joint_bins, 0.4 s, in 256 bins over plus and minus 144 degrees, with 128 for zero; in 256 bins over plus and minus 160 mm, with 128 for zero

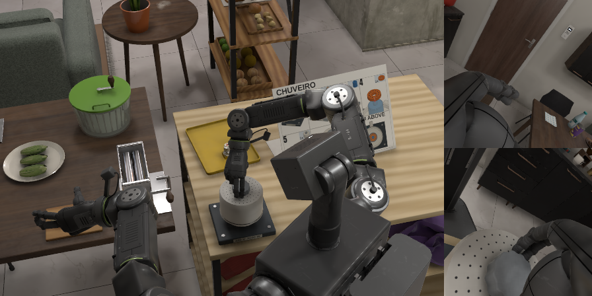R joints 110 49 -125 90 142 -73 -100, 469 -222 156, 0 -1 -100, -52 86 -1, 59, tips 11 4 105, 21 75 106, 6 75 106, -8 36 47, -18 35 43. L joints 0 133 22 127 -119 69 -1, 514 325 502, 94 -14 -30, -12 -99 9, 81, tips 13 11 103, 20 -89 104, 5 -89 105, -8 -34 56, -18 -33 50. Torso joints 709. Base. Camera -342 722 1412, 51 -55 -66, -75 -66 -3

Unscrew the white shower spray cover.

131 139 128 143 108 149 173 185 128 129 128 128 126 128 128 126 128 128 127 132 129 128 131 128 128 128 128 128 128 128 255 128 128 128 128 128 128 128 128 128 128 128 128 128 128 128 128 128 128 128
